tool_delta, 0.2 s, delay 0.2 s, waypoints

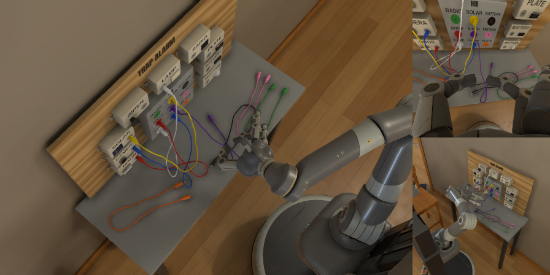R 110 1258 500, -50 59 63, 74 -8 67, 19, tips 0 -22 158, 30 125 157, 0 20 160, -30 125 157. Base. Camera 1490, 2 92 38, 100 -3 0

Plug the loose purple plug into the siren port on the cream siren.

R452560585483499507499t500500500i500500500m500500500r500500500
